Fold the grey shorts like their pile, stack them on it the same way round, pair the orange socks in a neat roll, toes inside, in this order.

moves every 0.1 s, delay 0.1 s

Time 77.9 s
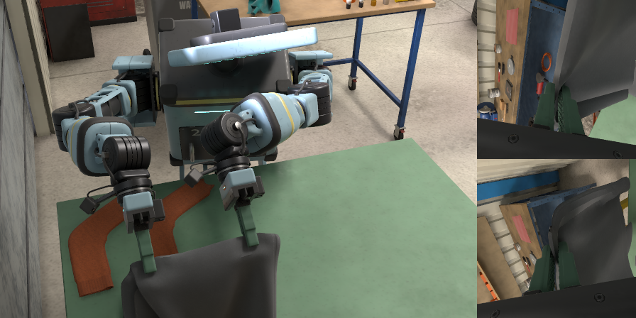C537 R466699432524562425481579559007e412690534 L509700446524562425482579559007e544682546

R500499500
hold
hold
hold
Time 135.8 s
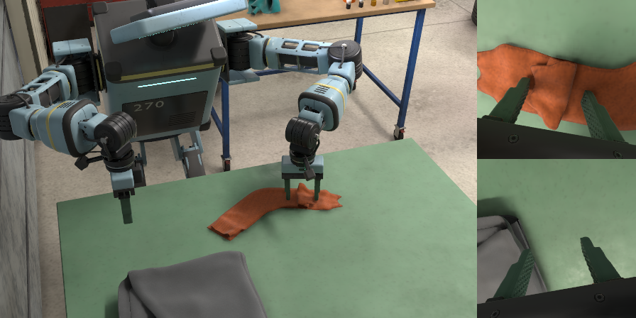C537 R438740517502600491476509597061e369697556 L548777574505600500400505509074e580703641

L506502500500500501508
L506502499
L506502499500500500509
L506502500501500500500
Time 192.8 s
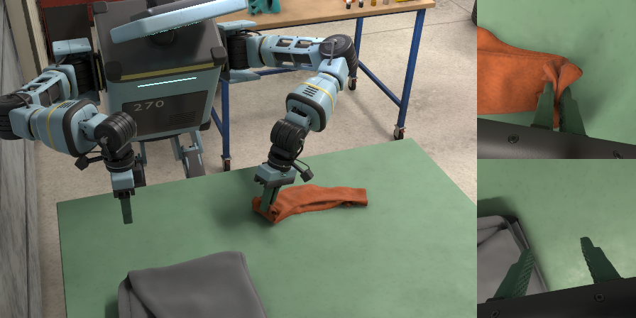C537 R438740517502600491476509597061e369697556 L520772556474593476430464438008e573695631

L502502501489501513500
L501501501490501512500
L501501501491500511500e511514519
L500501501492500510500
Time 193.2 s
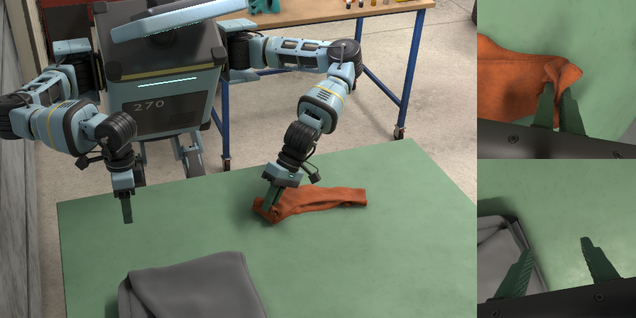C537 R438740517502600491476509597061e369697556 L521773556458583463438443445008e579702640

L501501501492501509500
L501501501493501508500
L500500501494500507500
L500500501495500507500
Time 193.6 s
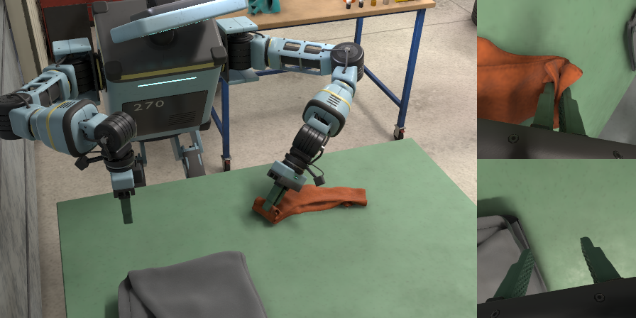C537 R438740517502600491476509597061e369697556 L522773557448572454446430453008e583708647

L500500501496500505500
L501500500496500504500
hold
L500500500499500502500
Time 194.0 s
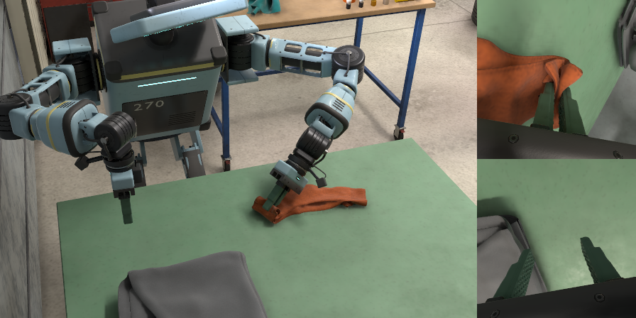C537 R438740517502600491476509597061e369697556 L522773557443565450451424457008e584712651

hold
L500501501500500500505
L501500501501500498500
L503499502503500497506
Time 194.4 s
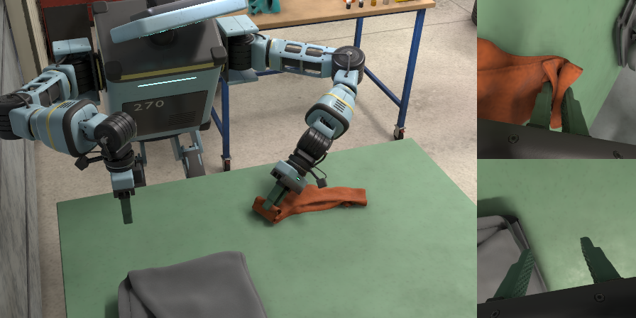C537 R438740517502600491476509597061e369697556 L522773557442565450451424457013e584713651

L504499503505500495500
L505499504506500492510
L505499505507500491500
L506500506508500491505e497484493
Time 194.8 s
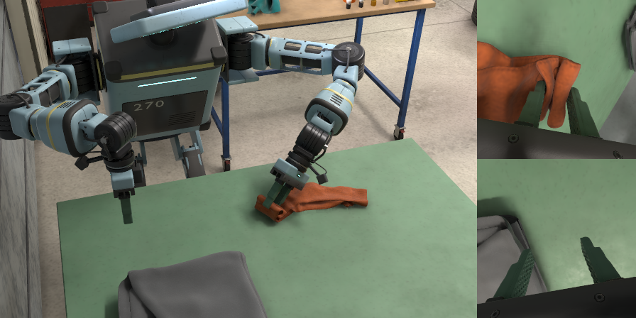C537 R438740517502600491476509597061e369697556 L524773559449573455444432452029e584709650

L507500505508500491500e497484492
L507500505508500491505e496486493
L507500506508500491500e496487493
L508499506508500491504
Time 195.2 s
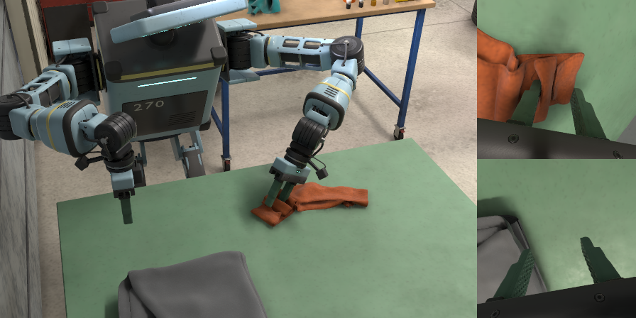C537 R438740517502600491476509597061e369697556 L527773561459584465436446445039e582703647

L507499506508500490500
L506501506508500491505
L505500504507500492500
L504500503506500493500
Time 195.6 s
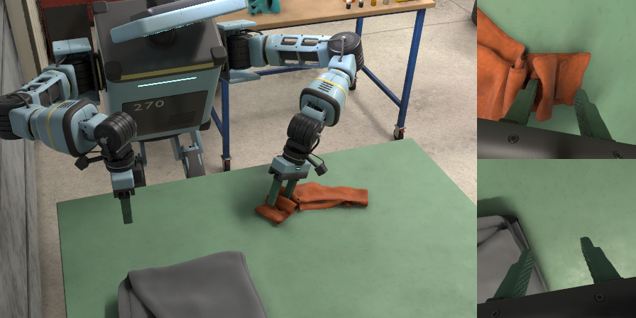C537 R438740517502600491476509597061e369697556 L530773564471593475430462439048e580698643

L503500502505500494500
L502500501504500495500
L500498501503500496500
L500497501503500496500
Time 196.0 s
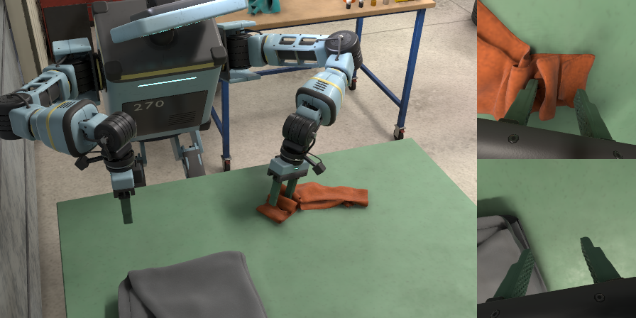C537 R438740517502600491476509597061e369697556 L531773565479596482427473437048e578695639

L500495500504500495500
L500493500504500495500
L500491500504500496500
L499489500504500496500e492489492
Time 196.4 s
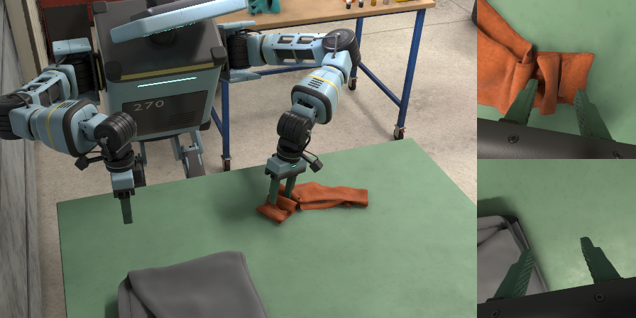C537 R438740517502600491476509597061e369697556 L531770565486598488426481436048e575693636

L499487499504500495500e490486491
L499485499504500495500
L499483499505500495500
L499483499504500495500
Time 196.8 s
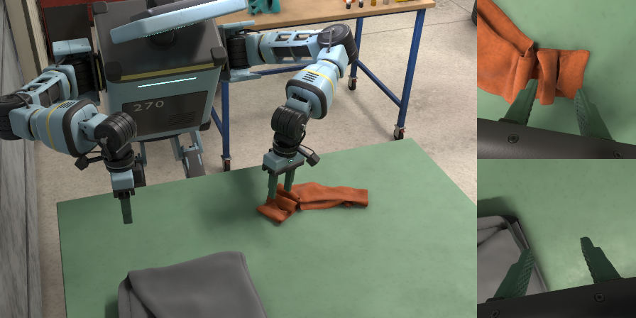C537 R438740517502600491476509597061e369697556 L530764564493600494425490435048e572687633

L499489499502500497500e496498495
hold
hold
L500500500500500500500
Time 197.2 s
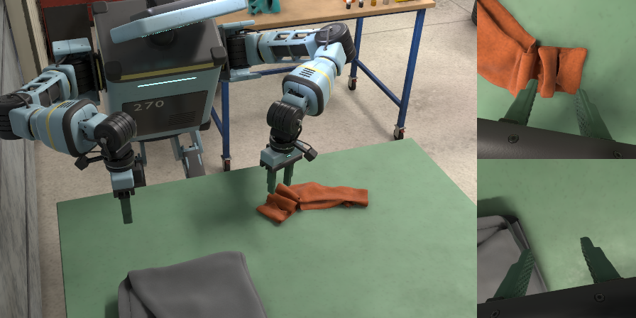C537 R438740517502600491476509597061e369697556 L530760564496600497424495435048e570686631

L499501499500499499497
L495504494501498498500
L492509490503496498500
L490511488503495497500
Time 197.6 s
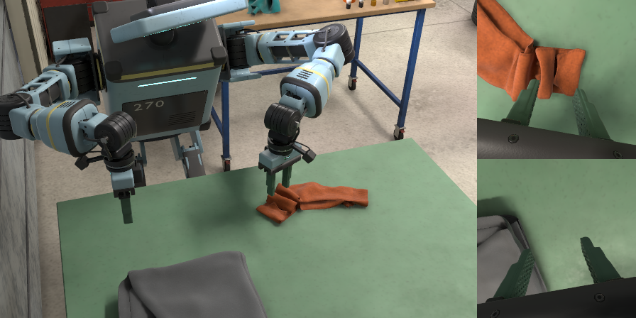C537 R438740517502600491476509597061e369697556 L529761562498600498426497433045e569686629

L491511489503495497496
L492510491502496497500
L493510492502497498497
L495510494501498499500
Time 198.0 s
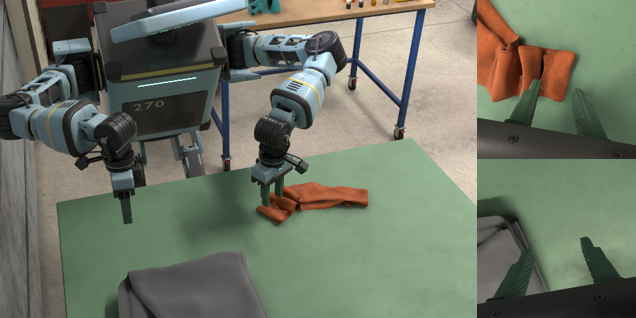C537 R438740517502600491476509597061e369697556 L525766558502600503431504428038e562687620

L497510496501498499500
L499510498
L500510500
L500510500
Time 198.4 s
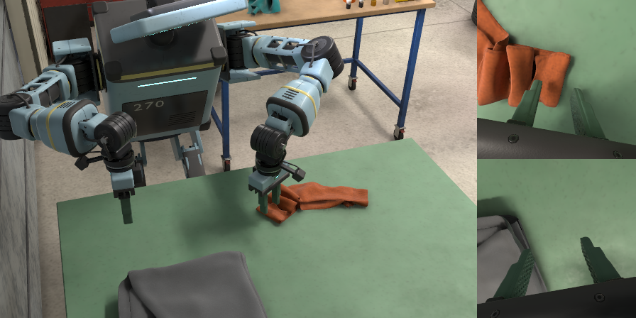C537 R438740517502600491476509597061e369697556 L524771556504600504432505427038e560689617

L500510500
L500509500e499501499
L500509500
L500509500
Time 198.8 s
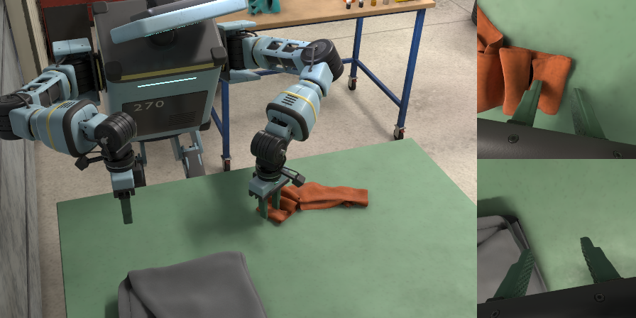C537 R438740517502600491476509597061e369697556 L524775557504600504432505427038e559691616

L500509500
hold
hold
L500500500
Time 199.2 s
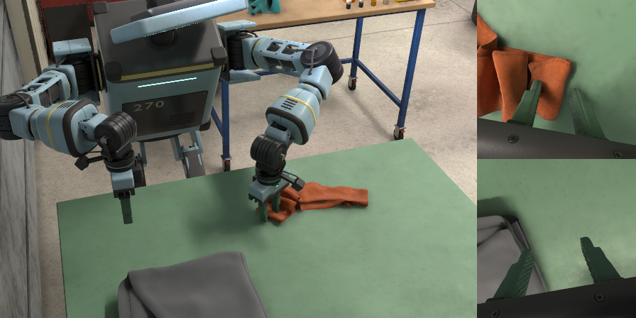C537 R438740517502600491476509597061e369697556 L524778557503600504432505427038e559693615

hold
L500501500500500500496
L501501500
L501500501500500500497
L502500502
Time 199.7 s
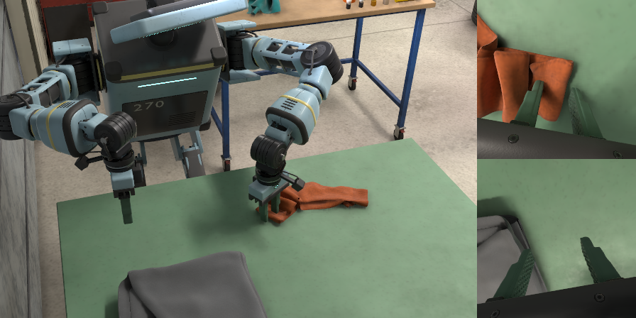C537 R438740517502600491476509597061e369697556 L524778557504600504432505427031e559693615

L502500502500500500495
hold
L501501501500500500496
L502501502
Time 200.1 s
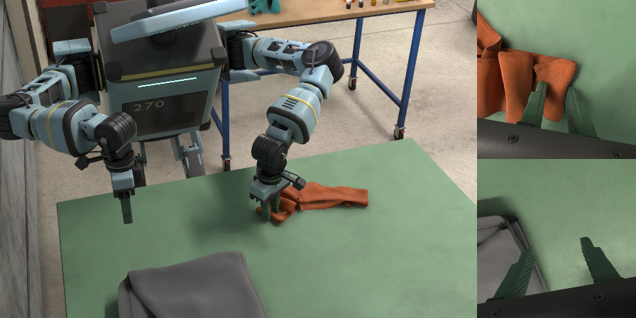C537 R438740517502600491476509597061e369697556 L524778557504600504432505427022e560693616

L502500502500500500496
L502500502
L501501501500500500496
L501501501
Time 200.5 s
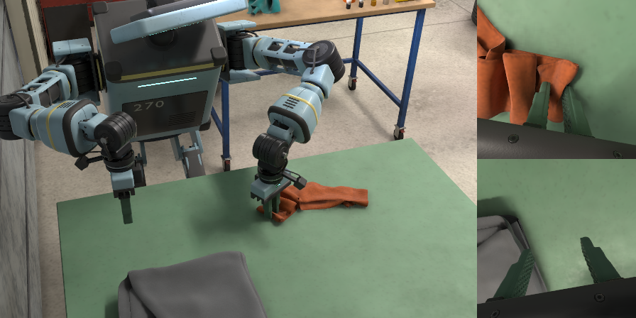C537 R438740517502600491476509597061e369697556 L525778558504600504432505427014e561693617

L501500502500500500495
L502500503
L503501503500500500497
hold
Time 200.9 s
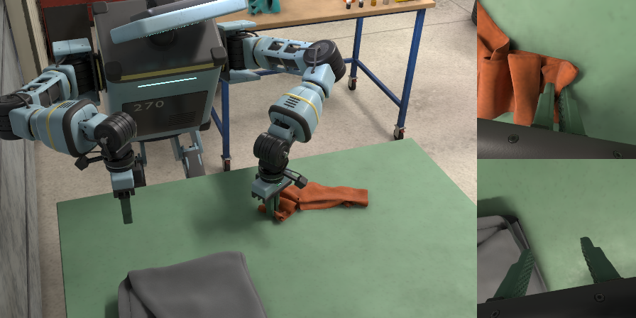C537 R438740517502600491476509597061e369697556 L526778559504600504432505427005e561693617

hold
hold
L500501500500500500497
hold
hold
